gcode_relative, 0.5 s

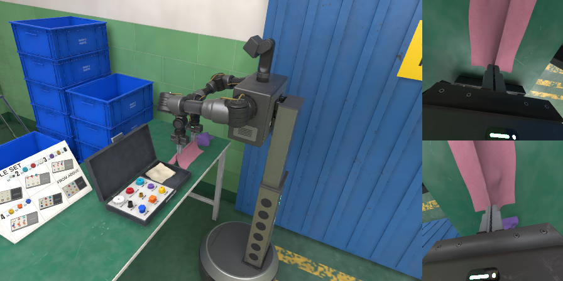R 488 -144 889, 0 0 -100, 100 -1 0, 2. L 488 36 887, 0 0 -100, -100 0 0, 2. Base. Camera -281 1333 1845, 34 -80 -50, -90 -44 8

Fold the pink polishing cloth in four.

T1 G91 G1 X17.8 Y-0.1 Z53.8 A0.0 B0.0 C0.0 S0.0
T2 G91 G1 X17.7 Y0.2 Z55.1 A0.0 B0.0 C0.0 S0.0
